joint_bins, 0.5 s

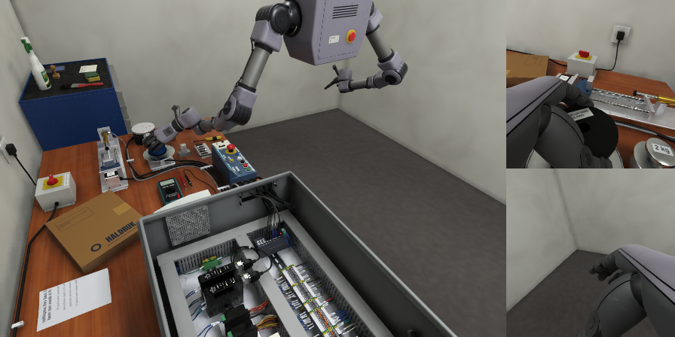R joints -32 33 99 -34 -40 147, 371 -510 139, 70 9 -70, 13 -99 0, 96, tips 15 -12 123, 26 105 124, 5 106 125, -16 106 122, -40 102 103. L joints -11 30 71 -36 -51 157, 387 647 93, 64 30 -71, 36 -93 -7, 74, tips 16 -9 124, 25 -99 126, 5 -97 125, -15 -96 121, -37 -90 109. Torso joints 562. Base. Camera -883 898 803, 68 -44 -59, -54 -84 0

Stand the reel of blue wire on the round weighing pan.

128 128 128 128 128 128 255 128 128 128 128 128 128 128 128 128 128 128 128 128 128 128 130 126 121 123 132 132 157 128 128 128 128 128 128 128 128 128 128 127 127 128 128 128 128 128 128 128
